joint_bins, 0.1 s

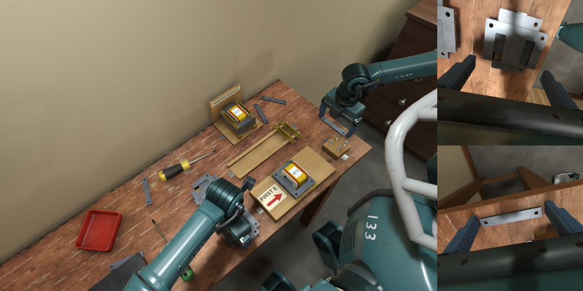R joints 97 68 -110 117 -94 76 -41, 391 -305 12, 0 0 -100, -100 0 0, 104. L joints 94 57 -98 132 -91 85 -15, 331 193 60, -1 0 -100, -100 0 1, 104. Torso joints 290. Base. Camera 143 298 787, 47 -28 -84, -61 -78 -9

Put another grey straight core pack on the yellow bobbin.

128 128 128 128 128 128 128 199 128 128 128 128 128 128 128 242 128 128 128 128
